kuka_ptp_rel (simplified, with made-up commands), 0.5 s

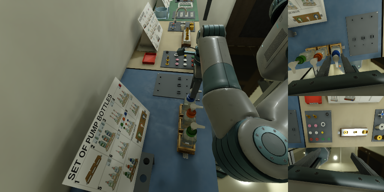R joints -16 128 20 125 -59 70 -139, 439 -382 277, 0 0 -100, 0 -100 0, 128. L joints 91 61 -80 138 -81 97 -94, 411 283 182, 0 1 -100, 15 -99 -1, 42. Torso joints 694. Base. Camera 441 742 662, 28 -58 -77, -93 -36 -7

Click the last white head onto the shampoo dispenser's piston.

L: PTP_REL {A1 7.68, A2 -5.70, A3 2.25, A4 -3.13, A5 8.97, A6 3.16, A7 4.19}
